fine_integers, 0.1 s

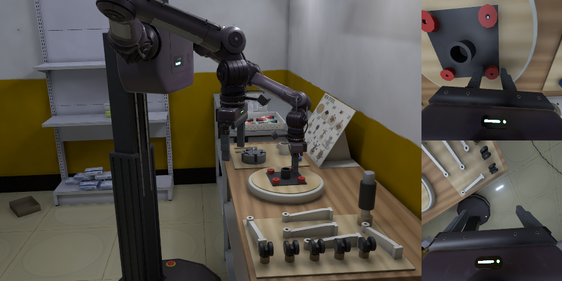R 442 -321 337, 0 0 -100, 0 -100 0, 110. L 497 268 67, 0 0 -100, -31 95 0, 40. Base. Camera 798 -1302 693, -38 88 -30, 92 39 -3
44230,-32067,33717,31407,-7,-33,11000,49716,26759,6736,4861,-31033,60,4036,0,0,0

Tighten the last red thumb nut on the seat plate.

44245,-32078,33710,31405,-8,-16,11000,49757,26790,6691,7680,-30459,60,36,-1,-25,-1
